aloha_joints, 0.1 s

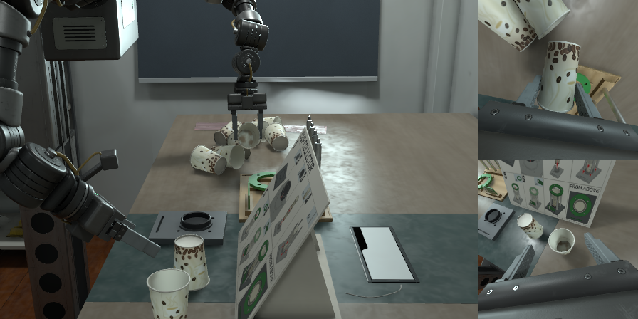R joints 22 97 -118 81 54 33 -101, 217 -669 186, 65 36 -67, 50 -87 2, 92. L joints 81 19 -116 105 -51 -14 81, 440 86 130, 1 -21 -98, 100 0 1, 59. Torso joints 844. Base. Camera 352 -1556 625, 4 94 -33, 100 -4 -1
[1.421, 0.331, -2.020, 1.833, -0.897, -0.247, 1.416, 0.53, 0.389, 1.691, -2.055, 1.420, 0.948, 0.569, -1.766, 0.84, 0.844, 0.000, 0.000, 0.000]

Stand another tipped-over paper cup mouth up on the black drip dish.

[1.386, 0.351, -1.960, 1.929, -0.797, -0.323, 1.467, 0.53, 0.389, 1.694, -2.052, 1.423, 0.945, 0.569, -1.769, 0.84, 0.844, 0.000, 0.000, 0.000]
